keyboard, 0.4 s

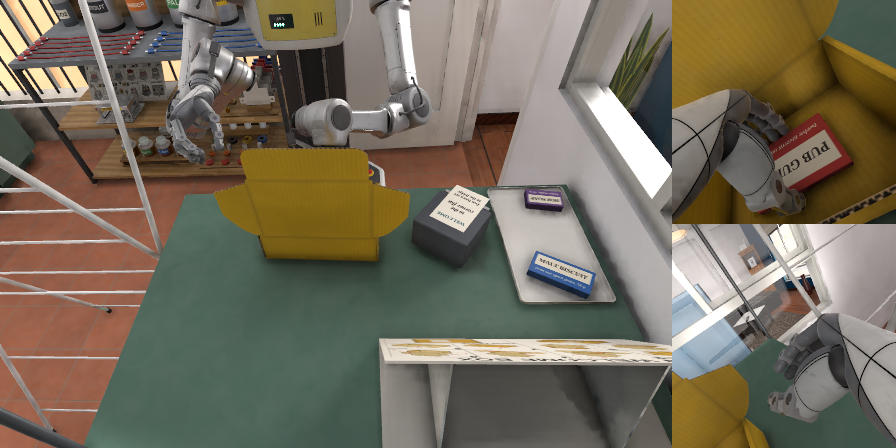R -297 491 660, 50 47 -73, -83 -1 -56, 25, tips 15 30 134, 25 71 135, 7 71 135, -12 72 132. L -74 669 591, -1 100 -3, 8 3 100, 74, tips 11 -5 134, 25 -95 135, 6 -96 135, -12 -91 131. Base. Camera 690, -5 75 66, 100 7 0

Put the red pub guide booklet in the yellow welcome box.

L> r14 z3 thumb 0 4 0 index 0 -3 0 middle 0 -3 0 ring 0 -2 0
